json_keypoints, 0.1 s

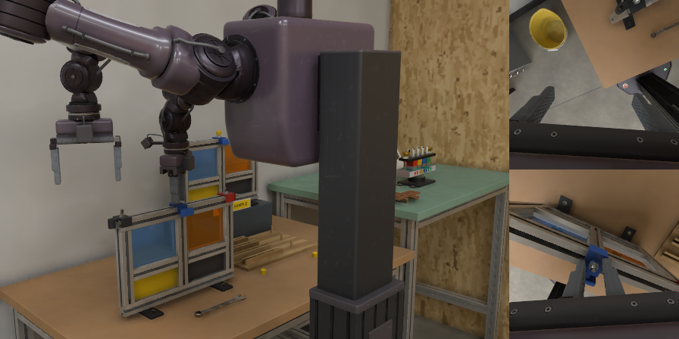R 459 1 1000, 0 0 -100, 49 -87 0, 23. L 363 305 1115, 0 0 -100, -50 -87 0, 110. Base. Camera -686 856 1344, 70 -69 -19, -71 -71 -1
{"right": {"points": [459.8, 2.0, 1119.9, 449.0, 20.2, 999.9, 469.8, -17.3, 1000.0]}, "left": {"points": [363.5, 305.2, 1235.5, 330.3, 249.1, 1115.6, 395.5, 361.6, 1115.4]}, "base": [0.0, 0.0, 0.000]}

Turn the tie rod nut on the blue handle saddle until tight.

{"right": {"points": [459.2, 2.7, 1119.7, 441.1, 13.6, 999.6, 477.0, -9.7, 999.7]}, "left": {"points": [363.3, 305.3, 1235.4, 330.2, 249.3, 1115.4, 395.3, 361.8, 1115.4]}, "base": [0.0, -0.3, 0.000]}
